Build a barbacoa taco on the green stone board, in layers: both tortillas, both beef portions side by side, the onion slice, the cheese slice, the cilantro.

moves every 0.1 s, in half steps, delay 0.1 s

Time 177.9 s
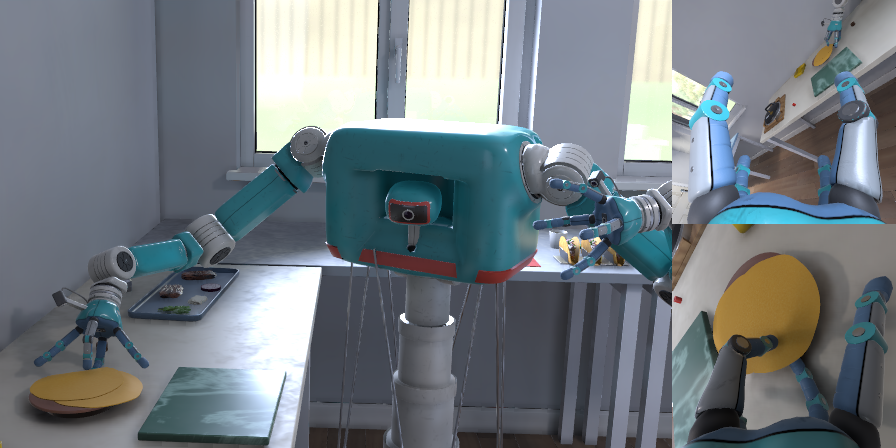C512 R393640572500568427499573568020t500483623i593500611m500516622r405500610e429603674 L590566546404515476478512597126t500573623i573500623m500427623r427500623e670603607

R500496502t500504498i498500501m500495498r503500503
R501492504i498500502r504500503
Rt500501500
Ri501500500r503500502
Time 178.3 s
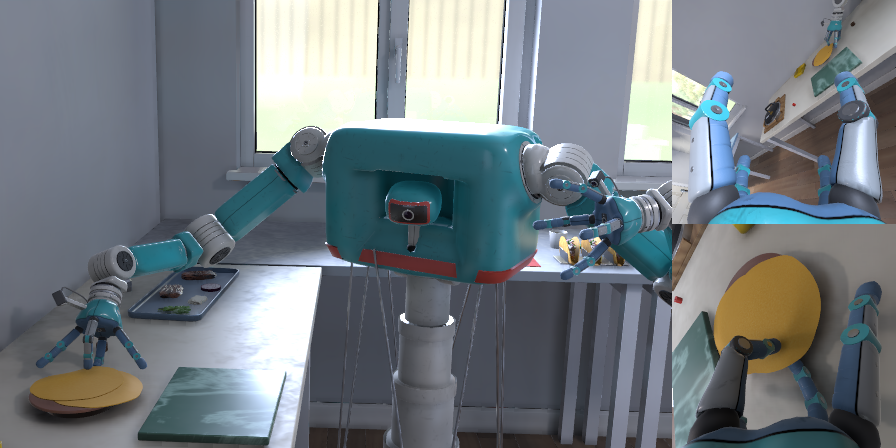C512 R393639573500568427499573568012t500487621i589500614m500512620r410500614e429603674 L590566546404515476478512597126t500573623i573500623m500427623r427500623e670603607

Rt500499502i507500494m500502502r494500495
Rt500501502m500501503
Rt500502502m500500503
R500498500t500504501m500497501
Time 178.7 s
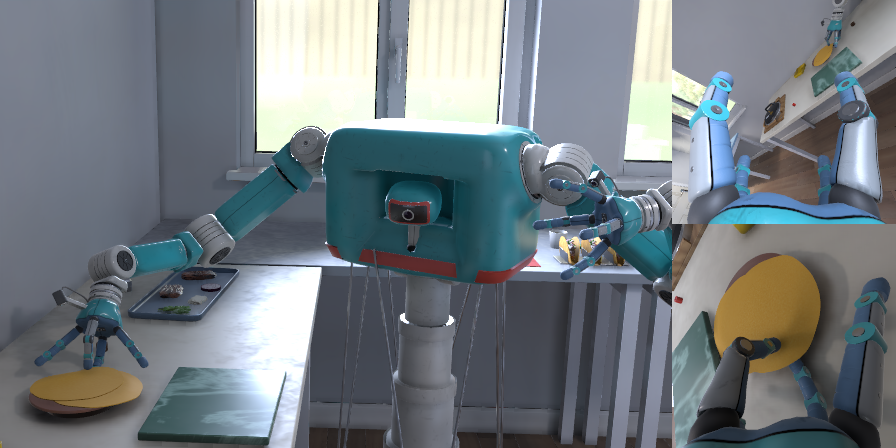C512 R393639573500568427499573568013t500487623i594500611m500513623r405500609e429603674 L590566546404515476478512597126t500573623i573500623m500427623r427500623e670603607

Rt500505500m500495500
Rt500506500m500494500
Rt500506500m500494500
Rt500506500m500494500
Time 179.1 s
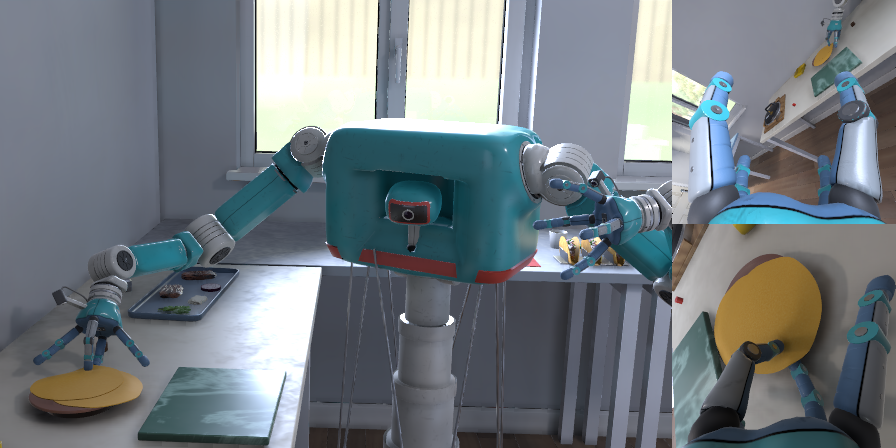C512 R393639572500568427499573568003t500492624i595500610m500508624r404500609e429603674 L590566546404515476478512597126t500573623i573500623m500427623r427500623e670603607

Rt500507499m500492501
Rt500502499m500492501
Rt500505498m500491499
Rt500509495i500500499m500488493r502500501
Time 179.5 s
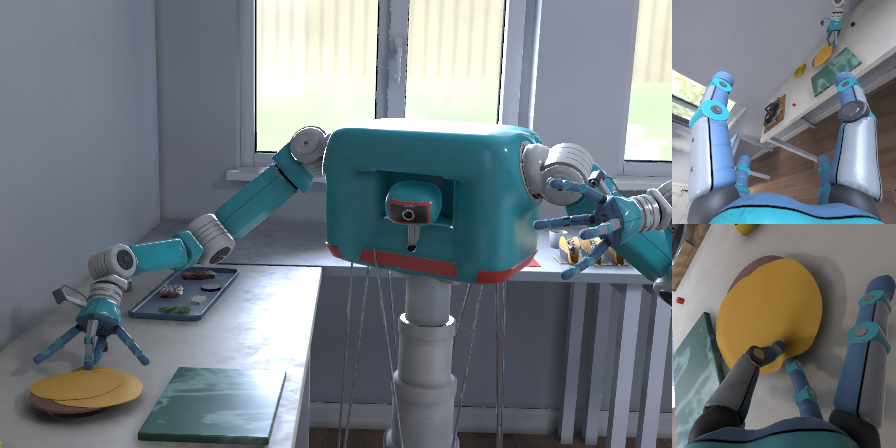C512 R393638573500568426499574568000t500493625i595500610m500505627r404500609e429603674 L590566546404515476478512597126t500573623i573500623m500427623r427500623e670603607

Rt500510495i498500502m500488492r504500503
R500500500i497500503m500489493r505500504
R500482500i497500502r505500504
R500458498i497500502r505500504
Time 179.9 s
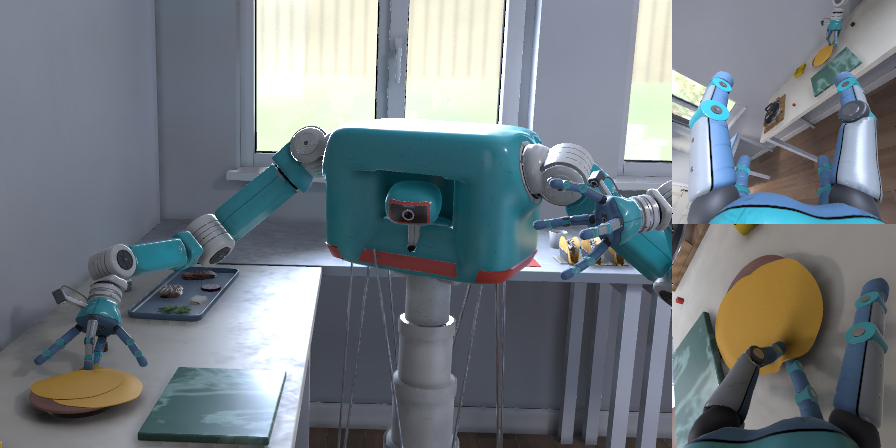C512 R393638573501568427499573568000t500495624i591500613m500507627r409500612e429603675 L590566546404515476478512597126t500573623i573500623m500427623r427500623e670603607

R500430490r505500504
R502414484i496500503r506500504
R501404478i495500503e476462482
R499402477e475456477
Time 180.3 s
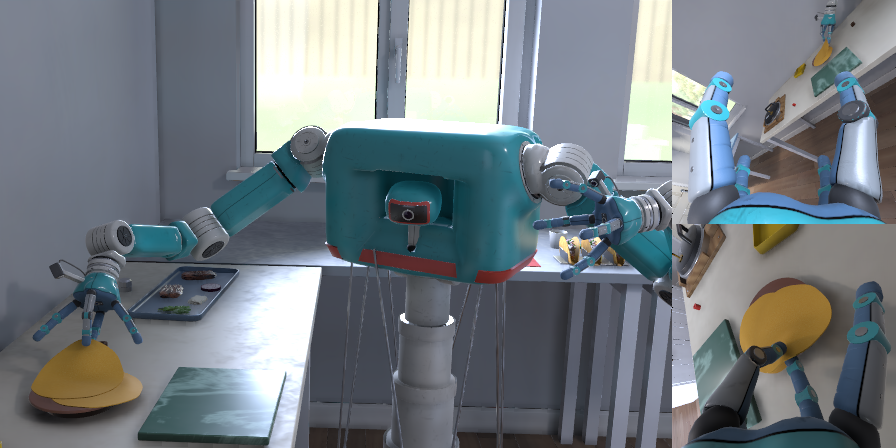C512 R393621569500568427499573568000t500495624i587500616m500507627r415500617e425597672 L590566546404515476478512597126t500573623i573500623m500427623r427500623e670603607

R501402478r502500501
R501410478i498500501
R502428482
R501450488
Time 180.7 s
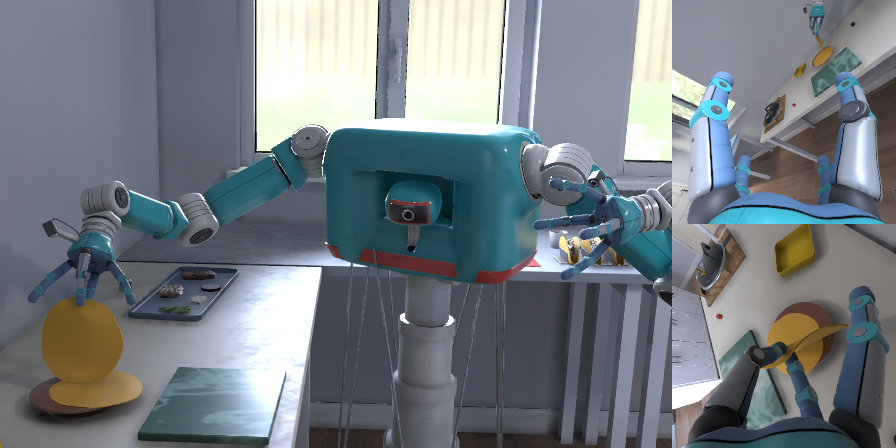C512 R393603565500568427499573568000t500495624i584500618m500507627r417500618e421589666 L590566546404515476478512597126t500573623i573500623m500427623r427500623e670603607

R499472496
hold
hold
hold
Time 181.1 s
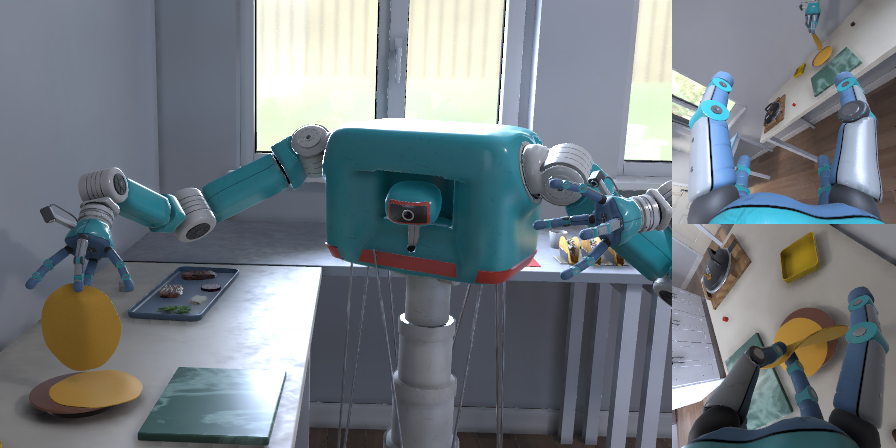C512 R393599564500568427500573568000t500495624i583500618m500507627r417500618e421587665 L590566546404515476478512597126t500573623i573500623m500427623r427500623e670603607

hold
R502498500
hold
hold
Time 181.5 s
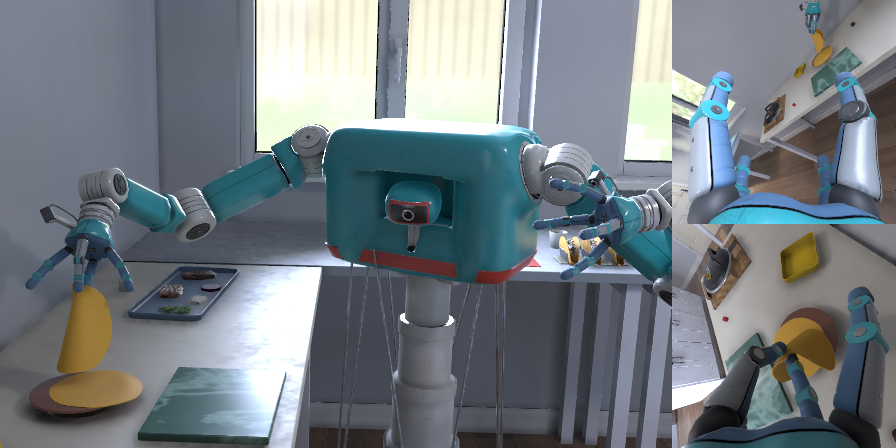C512 R393600564500568427499573568000t500495624i583500618m500507627r417500618e421587665 L590566546404515476478512597126t500573623i573500623m500427623r427500623e670603607

hold
hold
hold
hold
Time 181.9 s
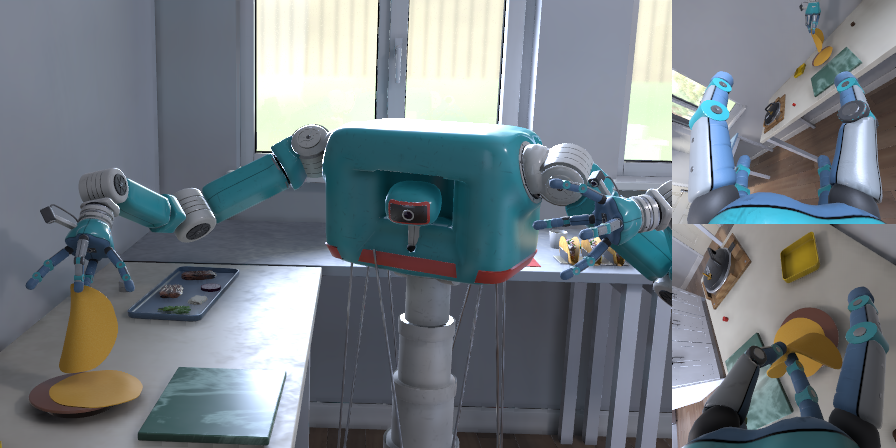C512 R393600564500568427499573568000t500495624i583500618m500507627r417500618e421587665 L590566546404515476478512597126t500573623i573500623m500427623r427500623e670603607

hold
hold
hold
hold
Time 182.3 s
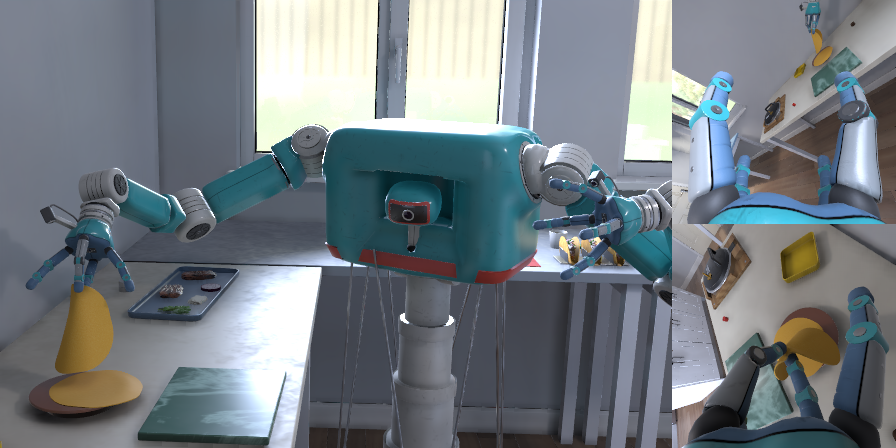C512 R393600564500568427499573568000t500495624i583500618m500507627r417500618e421587665 L590566546404515476478512597126t500573623i573500623m500427623r427500623e670603607

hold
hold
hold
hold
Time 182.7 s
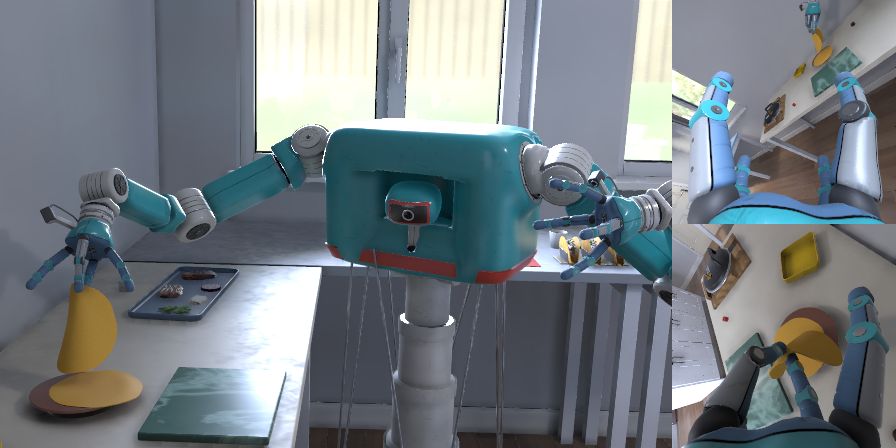C512 R393600564500568427499573568000t500495624i583500618m500507627r417500618e421587665 L590566546404515476478512597126t500573623i573500623m500427623r427500623e670603607

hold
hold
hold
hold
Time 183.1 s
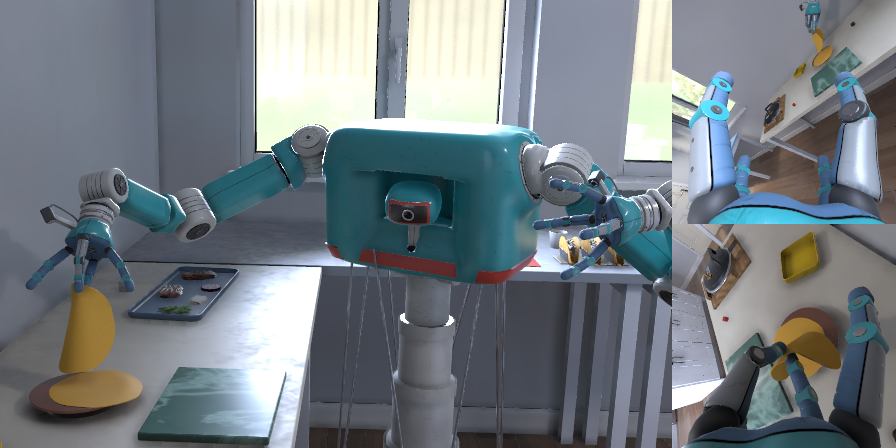C512 R393600564500568427499573568000t500495624i583500618m500507627r417500618e421587665 L590566546404515476478512597126t500573623i573500623m500427623r427500623e670603607

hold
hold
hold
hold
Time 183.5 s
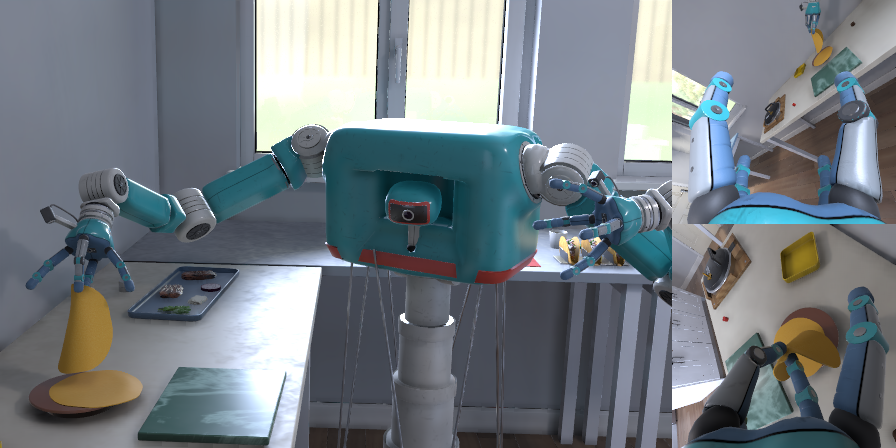C512 R393600564500568427499573568000t500495624i583500618m500507627r417500618e421587665 L590566546404515476478512597126t500573623i573500623m500427623r427500623e670603607

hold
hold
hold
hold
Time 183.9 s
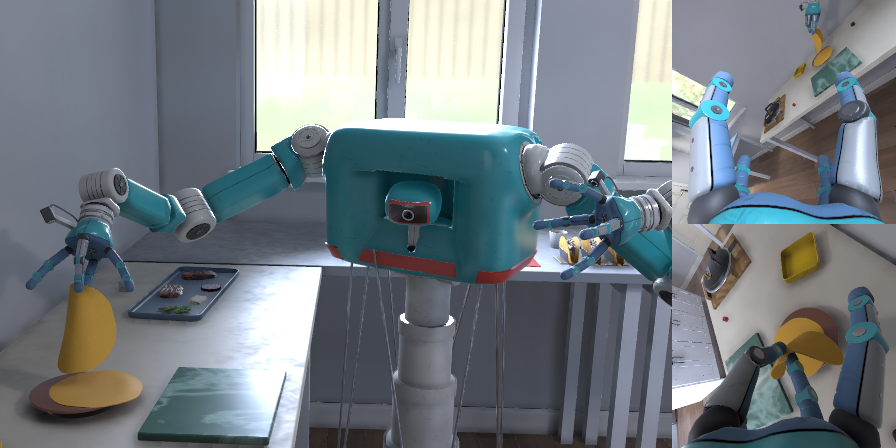C512 R393600564500568427499573568000t500495624i583500618m500507627r417500618e421587665 L590566546404515476478512597126t500573623i573500623m500427623r427500623e670603607

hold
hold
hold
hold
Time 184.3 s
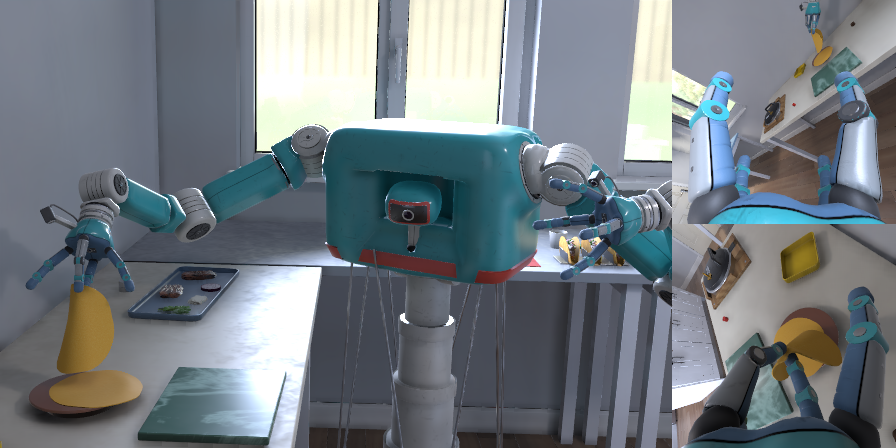C512 R393600564500568427499573568000t500495624i583500618m500507627r417500618e421587665 L590566546404515476478512597126t500573623i573500623m500427623r427500623e670603607

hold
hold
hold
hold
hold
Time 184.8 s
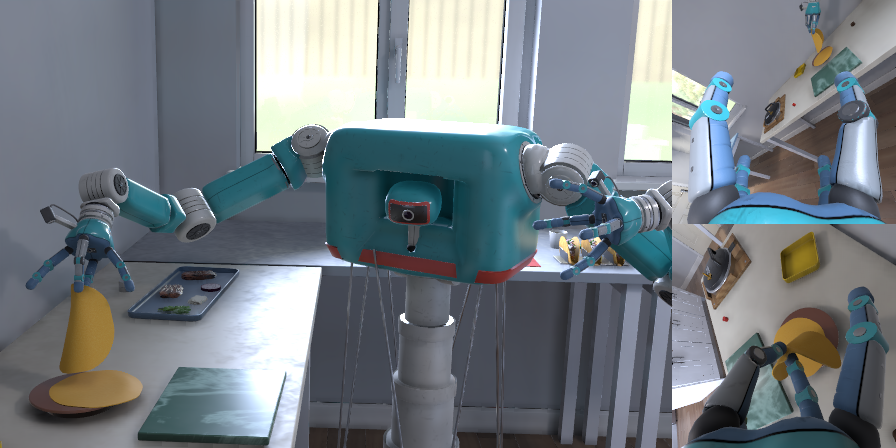C512 R393600564500568427499573568000t500495624i583500618m500507627r417500618e421587665 L590566546404515476478512597126t500573623i573500623m500427623r427500623e670603607

R521498491498496500500
R544500480498490500500
R569502469498486500500
R588502462498482500500
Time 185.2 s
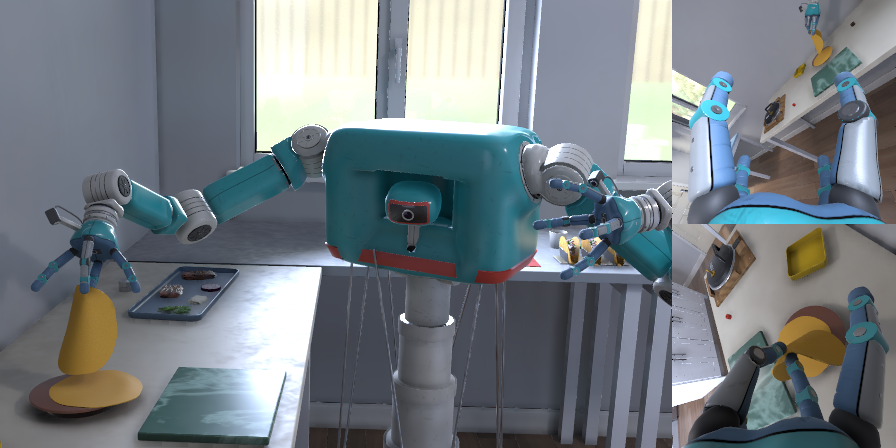C512 R400600561504568426496574567000t500495624i583500618m500507627r417500618e423589663 L590566546404515476478512597126t500573623i573500623m500427623r427500623e670603607

R595504457498480500500
R597504456498480500500e520510468
R597502456496480499500e521508466
R598502454496480499500
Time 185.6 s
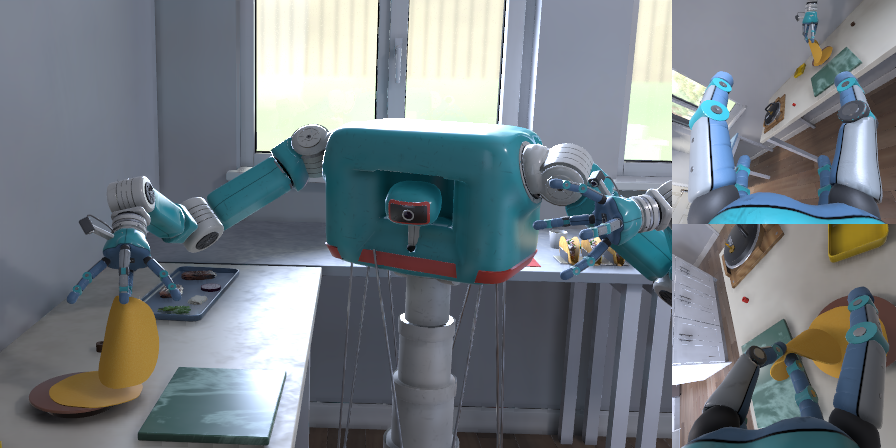C512 R420601552515566427487575565000t500495624i583500618m500507627r417500618e427591656 L590566546404515476478512597126t500573623i573500623m500427623r427500623e670603607

R598504454496480499500
R597504456498480500500
R597502458498478500500
R597504456498478500500
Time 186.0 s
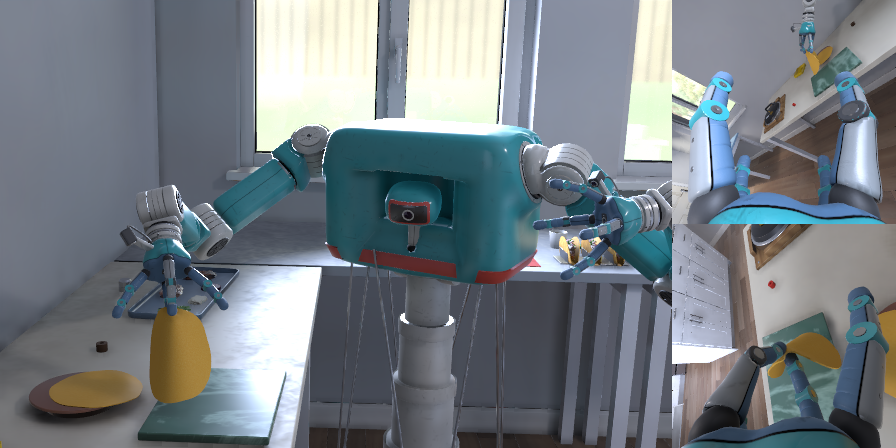C512 R441602542526565428478576561000t500495624i583500618m500507627r417500618e434593646 L590566546404515476478512597126t500573623i573500623m500427623r427500623e670603607

R597506458496480499500
R590514466496482499500
R552532498498486500500e515516497
R510550533498492500500
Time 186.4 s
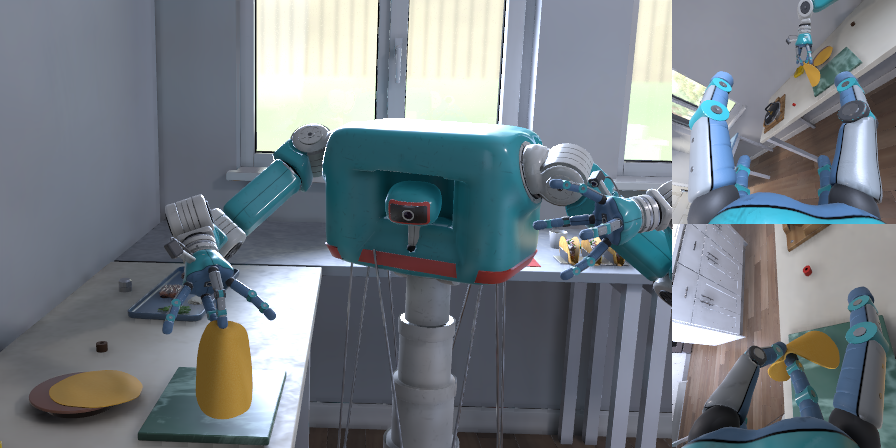C512 R461605534537563432470578555000t500495624i583500618m500507627r417500618e441594640 L590566546404515476478512597126t500573623i573500623m500427623r427500623e670603607

R481556553498496500500
R472554555
R471552553
R471552551
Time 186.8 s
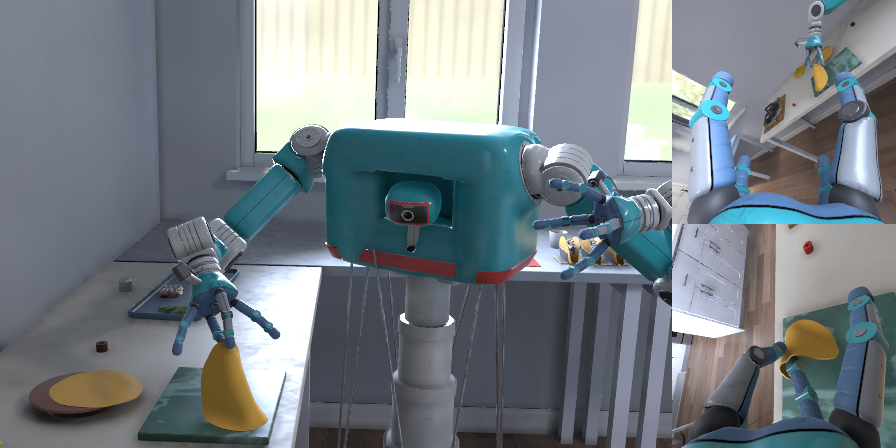C512 R458618544539563432468578554000t500495624i583500618m500507627r417500618e438603652 L590566546404515476478512597126t500573623i573500623m500427623r427500623e670603607

R472550549
R472550547
R475548543
R476548541502500500500
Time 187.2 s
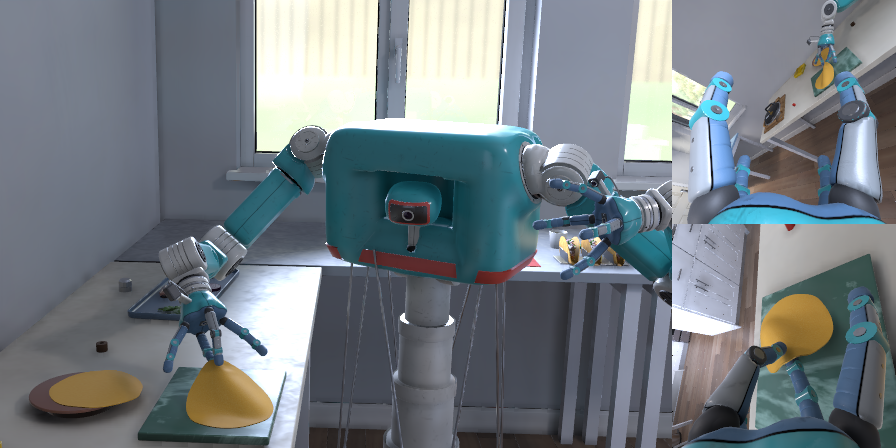C512 R452629554539562432469578554000t500495624i583500618m500507627r417500618e438608663 L590566546404515476478512597126t500573623i573500623m500427623r427500623e670603607

R481544537
R485534529
R490518516t500504497i503500498m500492495r497500498
Rt500496498i508500494m500501496r491500494
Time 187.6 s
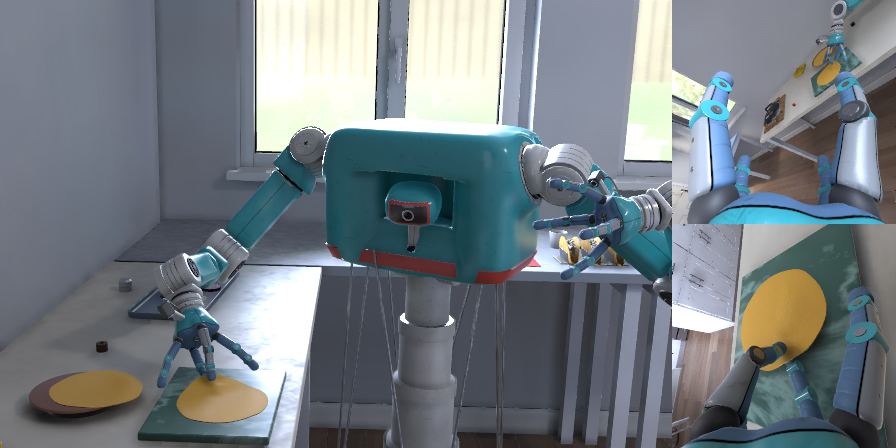C512 R448638561539563433468578555000t500495624i583500618m500507627r417500618e438611669 L590566546404515476478512597126t500573623i573500623m500427623r427500623e670603607

Rt500491499i510500493m500507497r490500493
Rt500490500i508500494m500509497r491500493
Rt500492500i505500496m500512499r494500495
Rt500497500i504500497m500513501
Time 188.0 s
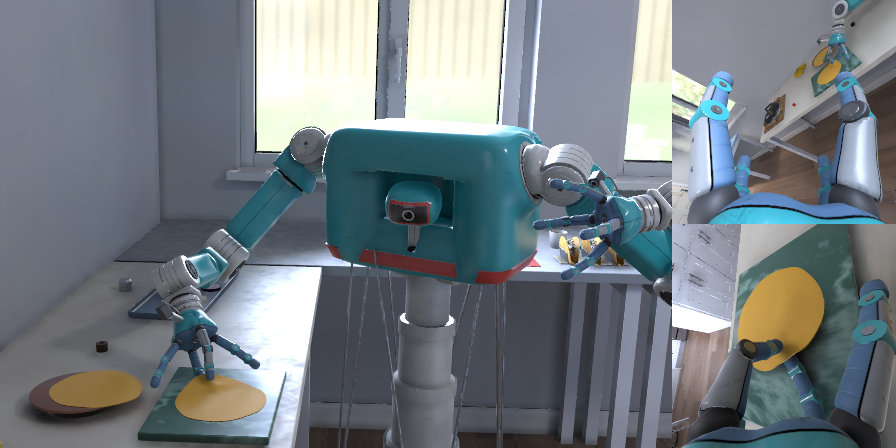C512 R448638561539563433468578554006t500486623i592500611m500506620r407500611e438611668 L590566546404515476478512597126t500573623i573500623m500427623r427500623e670603607

Rt500501500m500515503
Rt500501500m500515505
R499504504m500516506
Rm500517506
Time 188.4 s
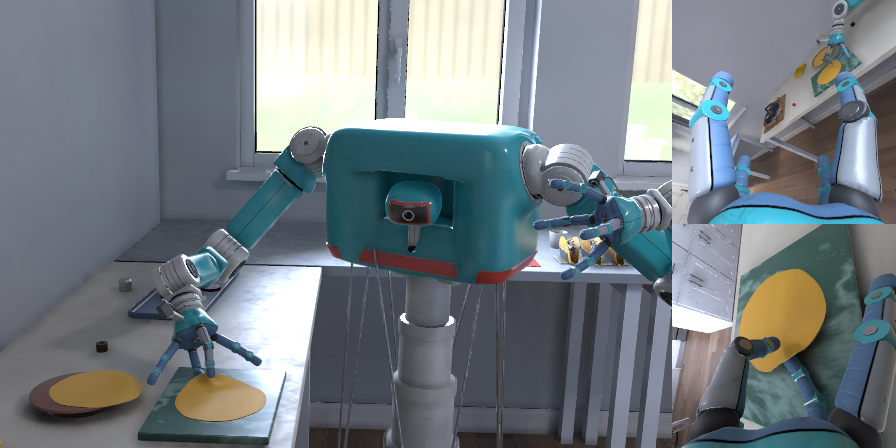C512 R448637561539563432468578554010t500485623i596500609m500509619r404500609e438611668 L590566546404515476478512597126t500573623i573500623m500427623r427500623e670603607

Rm500518506
Rm500519507
R496506507m500519507
R486506525m500520507
R475498545m500519506
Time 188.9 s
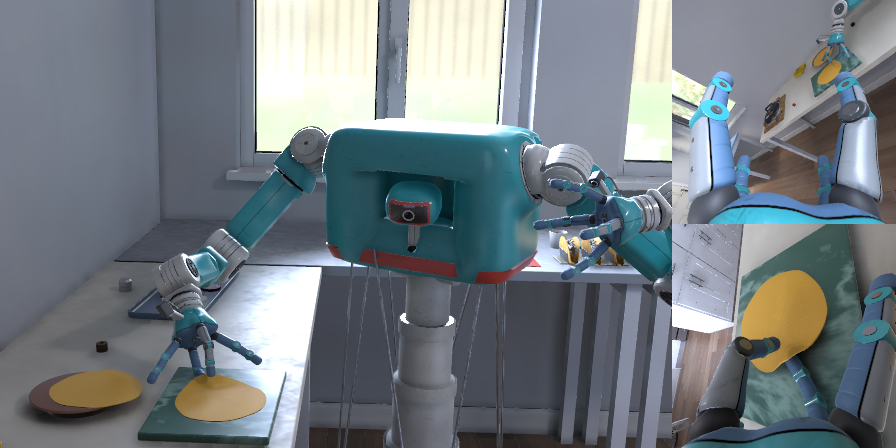C512 R447637562539563432468578554013t500485623i596500609m500512622r404500609e437610670 L590566546404515476478512597126t500573623i573500623m500427623r427500623e670603607

R472466549m500519505
R469434536m500517504e466474531
R461414509m500502500
R451414488m500489497
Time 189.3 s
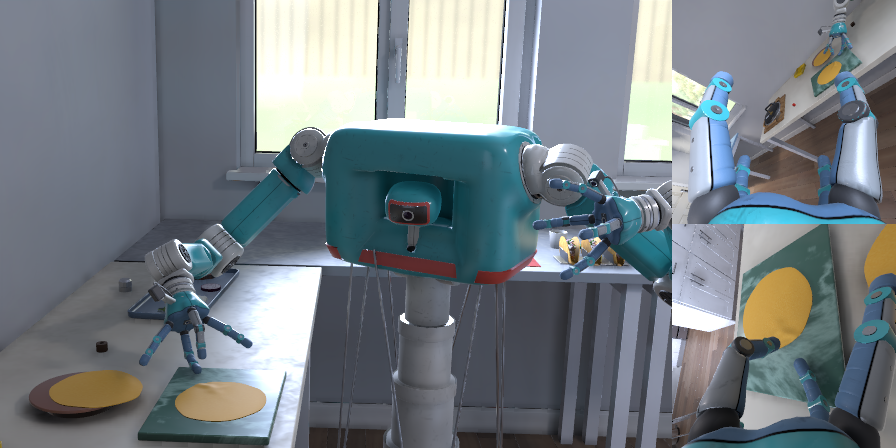C512 R441628570538563433468577555031t500485623i596500609m500529627r404500609e431606675 L590566546404515476478512597126t500573623i573500623m500427623r427500623e670604607

R455432481m500486497
R467452484
R482474491
Rm500497499
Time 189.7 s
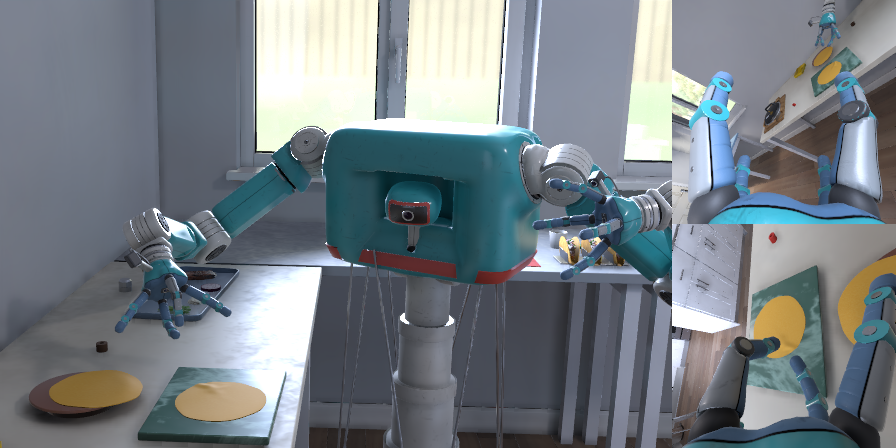C512 R432615566539563433468578555018t500485623i596500609m500517624r404500609e427599670 L590566546404515476478512597126t500573623i573500623m500427623r427500623e670603607

hold
hold
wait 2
R502500500
hold
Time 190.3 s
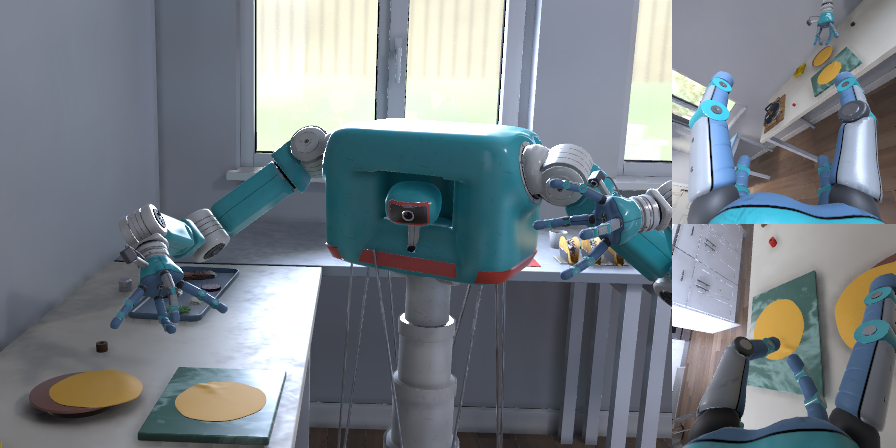C512 R432615566539563433468578555016t500485623i596500609m500515623r404500609e427599670 L590566546404515476478512597126t500573623i573500623m500427623r427500623e670603607

hold
hold
R500492500 L501494502e494502499
R500480500e505488497 L501482502e483502494
R502464500e509476496 L500466500e476494490
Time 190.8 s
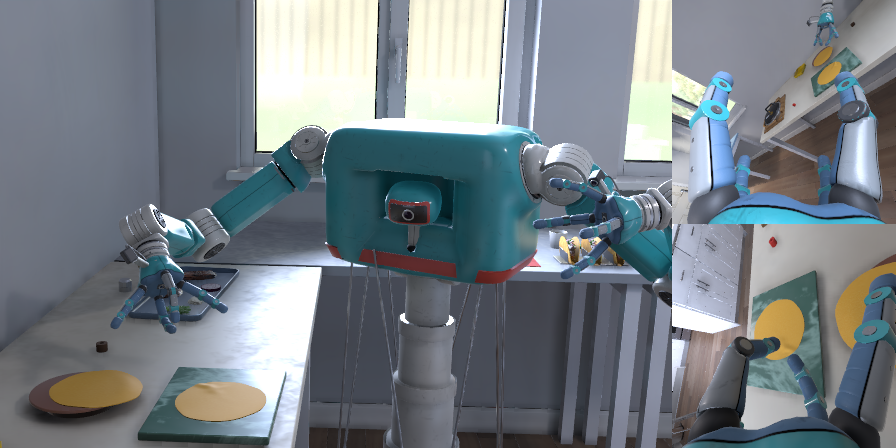C512 R432613566539563433468578555016t500485623i596500609m500515623r404500609e427598670 L590564546404515476478512597126t500573623i573500623m500427623r427500623e669604606

R502452500e509466496 L500454500e475482486
R500444502e507462496 L502444500e480474481
R500452502e507464496 L502450500e485470486
R500456500e507464498 L500456500e487470493
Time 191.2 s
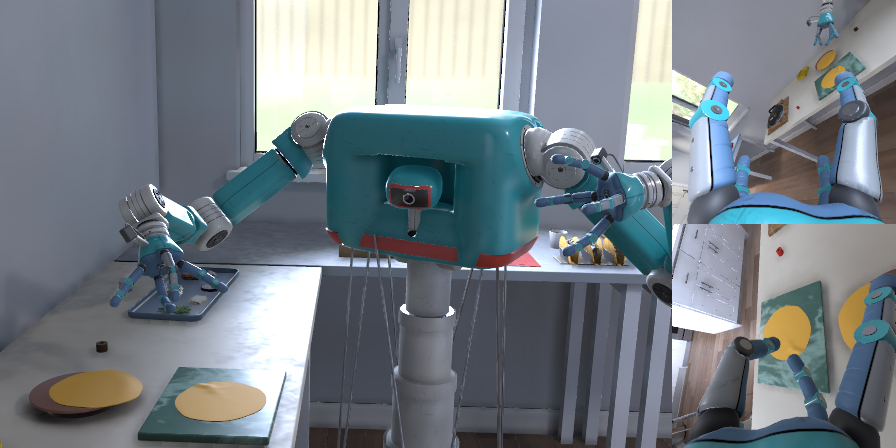C512 R432603566539563433468578555016t500485623i596500609m500515623r404500609e429591669 L590554546404515476478512597126t500573623i573500623m500427623r427500623e665599603

R500460500e507464498 L500458502e486470497
R500458502e509464498 L500456502e486470497
R501460502e511466498 L500458500e486470499
R502468500e513470499 L502470500e483476504
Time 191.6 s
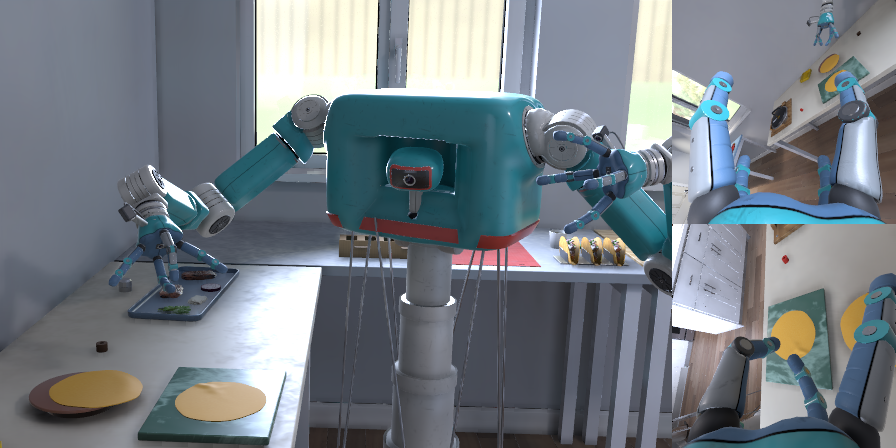C512 R432594566539563433468578555016t500485623i596500609m500515623r404500609e431583668 L590545546404515476478512597126t500573623i573500623m500427623r427500623e662592602

Re511486498 L502486500e485492504
Le492500500
hold
hold
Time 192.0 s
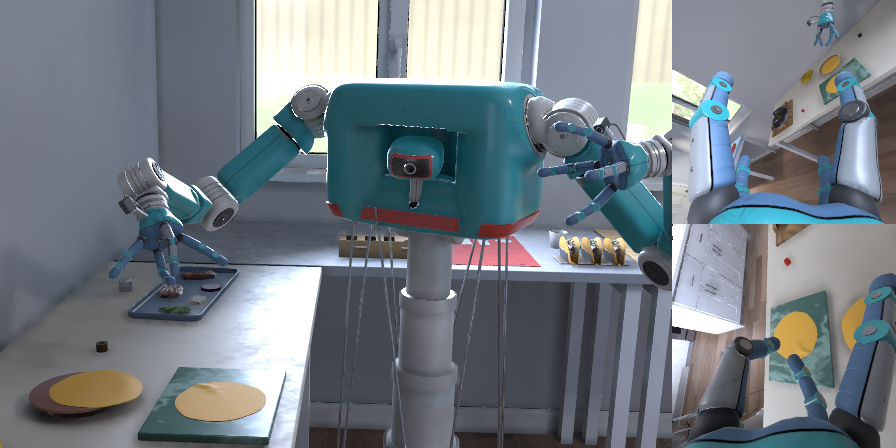C512 R432593566539563433468577555016t500485623i596500609m500515623r404500609e432581668 L590544546404515476478512597126t500573623i573500623m500427623r427500623e660591602

hold
hold
R500504502e504512499 L500504502e496512499
R500518502e507528498 L500520502e493528496
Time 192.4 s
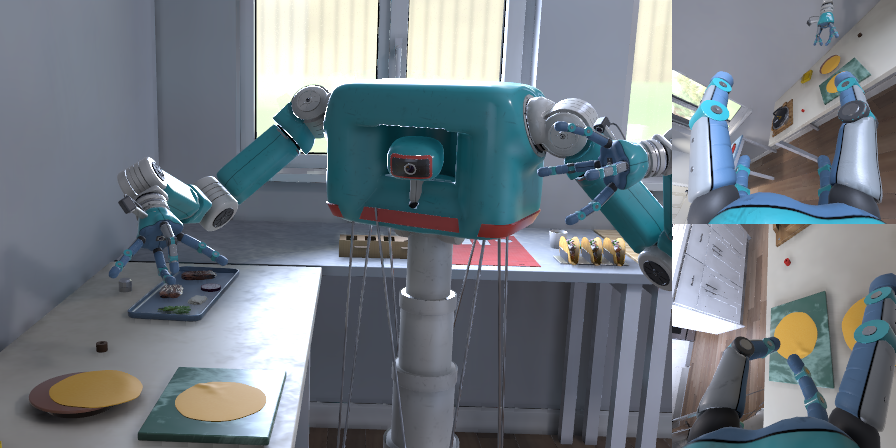C512 R432593566539563433468578555016t500485623i596500609m500515623r404500609e432582667 L590544546404515476478512597126t500573623i573500623m500427623r427500623e659591602

R502536500e507544496 L500534500e490544498
R500548500e509552496 L502546500e487552501
R500550500e509552498 L502550500e489552503
R501544502e507550498 L500544502e493548502
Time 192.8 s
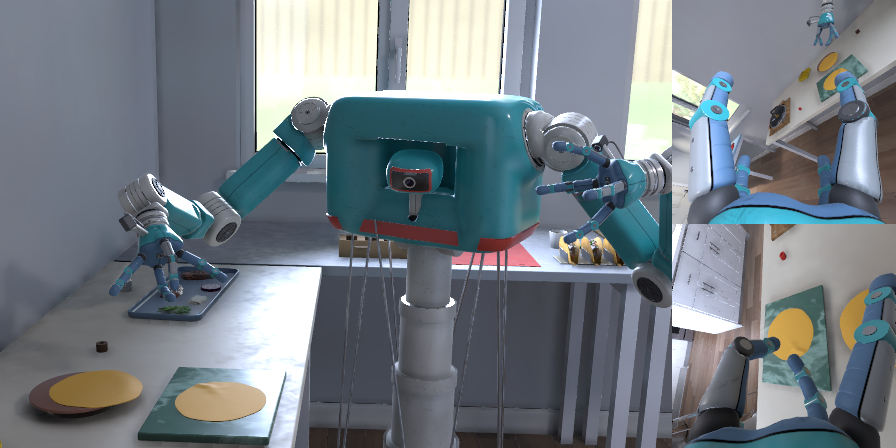C512 R432603566539563433468578555016t500485623i596500609m500515623r404500609e434592667 L590554546404515476478512597126t500573623i573500623m500427623r427500623e657602602

R501538502e505546497 L500538502e496544499
R500538500e503546497 L502538500e494544499
R500538500e503546497 L502538500e495544497
R500532500e503546497 L500534500e498542493
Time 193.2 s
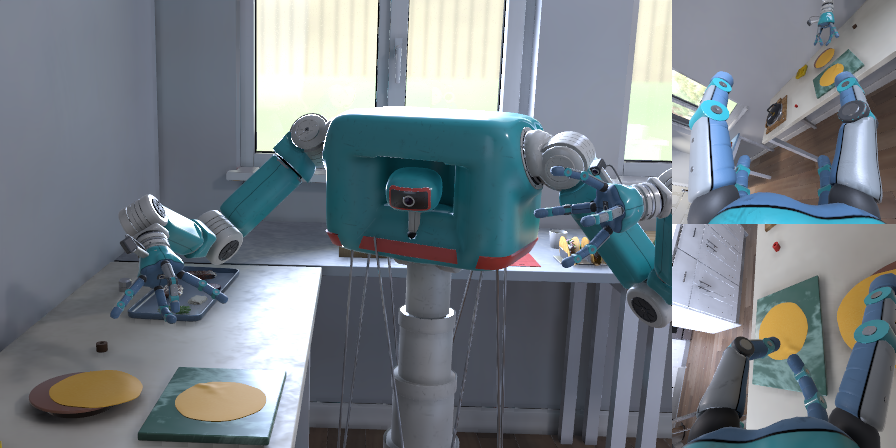C512 R432612566539563433468578555016t500485623i596500609m500515623r404500609e435602666 L590563546404515476478512597126t500573623i573500623m500427623r427500623e656611602

R502518500e501538494 L500520502e501532486
Re501520494 Le500516490
hold
R500496502
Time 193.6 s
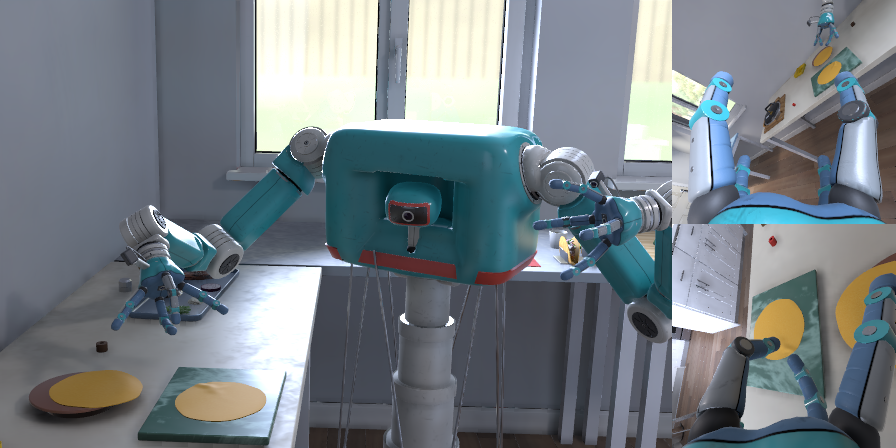C512 R432615566539563433468578554016t500485623i596500609m500515623r404500609e435607665 L590566546404515476478512597126t500573623i573500623m500427623r427500623e656616600

hold
hold
R491504502504506501500t500493500m500507500
R482508506512514501500t500487500m500513500
